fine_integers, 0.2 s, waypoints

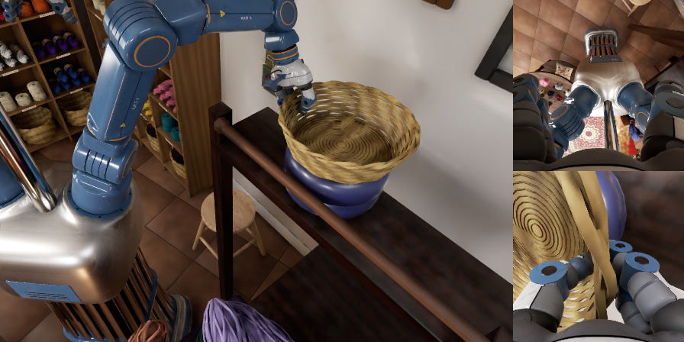R 179 -616 1491, -25 -34 -91, 54 73 -42, 2, tips 0 -14 115, 16 11 120, -15 10 119. L 306 32 1615, 0 0 -100, 0 -100 0, 115, tips 0 72 116, 15 -71 117, -15 -71 117. Camera -549 -534 2047, 67 1 -74, 6 -100 5
17859,-61618,149113,-9266,-27893,6164,197,0,-1386,11470,1551,1131,12009,-1507,1012,11920,30578,3220,161499,31414,0,1,11460,0,7197,11557,1519,-7066,11729,-1521,-7066,11729

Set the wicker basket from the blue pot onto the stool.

17893,-61628,149843,-9187,-27959,6073,0,0,217,10326,1535,-631,10851,-1525,-467,10986,30570,3188,161512,31413,1,4,11460,0,7198,11557,1519,-7066,11729,-1521,-7066,11729
